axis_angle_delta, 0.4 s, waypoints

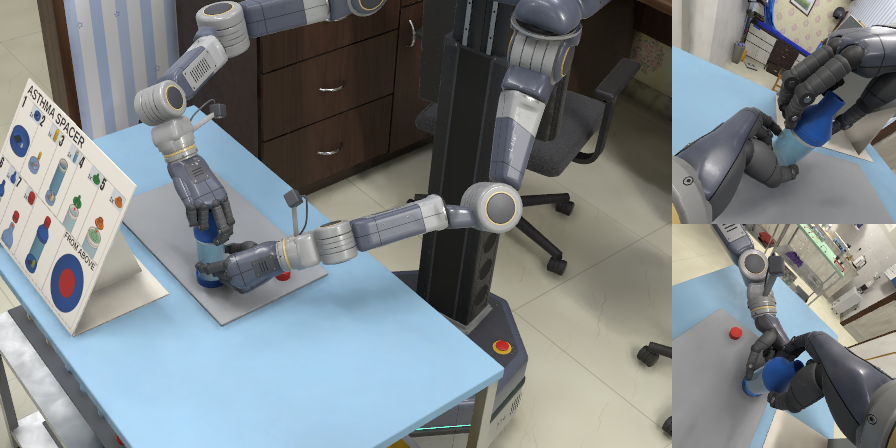R 642 -110 129, 1 -1 -100, 19 98 -1, 55, tips 15 11 124, 24 81 125, 6 81 126, -10 40 66, -22 39 59. L 642 -107 59, 0 -92 -40, -100 0 0, 28, tips 14 -17 124, 14 -76 125, 6 -45 62, -10 -43 56, -22 -42 51. Base. Camera 1625 888 1251, -63 -46 -62, -61 79 4

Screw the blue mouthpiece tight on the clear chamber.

right position: 0.0 -0.1 -0.1; rotation: -0.03 -0.03 -1.00 10.2; gripper: 3.8; thumb: 0.1 0.8 0.0; index: -0.1 -0.3 0.0; middle: 0.0 -0.3 -0.1; ring: 0.0 0.0 -0.1; little: 0.1 0.0 -0.1
left position: 0.0 0.0 -0.2; rotation: 0.86 0.38 -0.36 0.2; gripper: 1.3; thumb: 0.1 -2.9 -0.7; index: 0.4 2.8 -0.7; middle: 0.0 0.0 0.0; ring: 0.0 0.1 0.0; little: 0.1 0.1 0.1
base: 0.0 -0.1 0.0
